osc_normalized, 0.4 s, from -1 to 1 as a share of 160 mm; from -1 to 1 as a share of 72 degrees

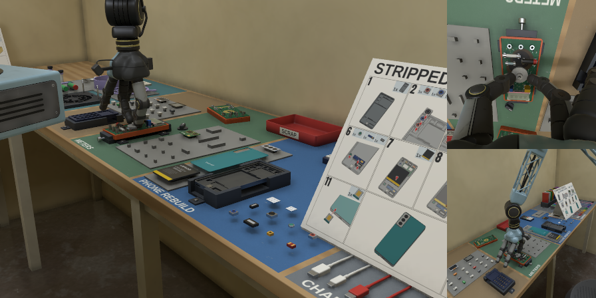R 624 174 50, 0 -1 -100, 34 94 -1, 22, tips 0 -24 176, 30 125 157, 0 22 179, -30 125 157. Camera -325 -747 390, 79 53 -32, 55 -83 -2

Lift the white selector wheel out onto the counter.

[0.000, 0.000, -0.008, 0.000, 0.000, 0.000, 0.71, 0.000, 0.000, 0.000, 0.000, 0.000, 0.000, 0.000, 0.000, 0.000, 0.000, 0.000, 0.000]
